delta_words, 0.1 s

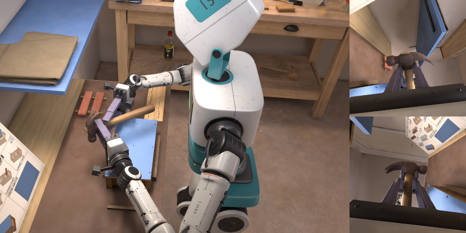R -182 930 989, -27 0 -96, 0 100 0, 44. L -210 932 979, -49 0 87, 0 -100 0, 31. Base. Camera 1974, 4 66 75, 100 -6 0

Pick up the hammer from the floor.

R right 7 away 23 L up 1 tipaway 0 close 31 B500500500
